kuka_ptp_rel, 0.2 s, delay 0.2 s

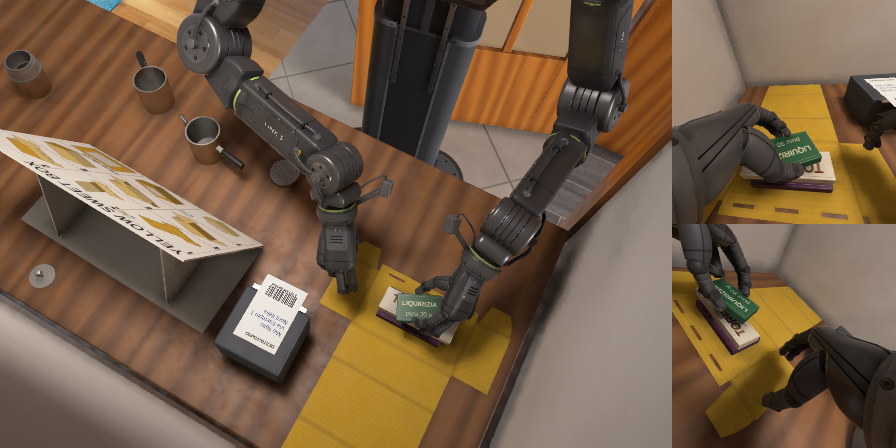R joints 34 22 -70 97 14 -61 63, 466 25 839, -6 18 -98, 98 22 -2, 57, tips 12 5 105, 20 74 106, 5 74 105, -8 34 56, -17 33 50. L joints -1 23 -15 103 26 -47 44, 498 155 852, 14 -55 -82, -97 -25 0, 41, tips 13 -12 105, 20 -63 105, 6 -67 105, -8 -36 47, -18 -35 42. Torso joints 816. Base. Camera 801 88 1758, -40 -12 -91, -33 94 3

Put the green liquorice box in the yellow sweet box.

L: PTP_REL {A1 -0.09, A2 -0.21, A3 -0.18, A4 -0.71, A5 -0.07, A6 0.73, A7 -0.24}
L: GRIP(25.5)
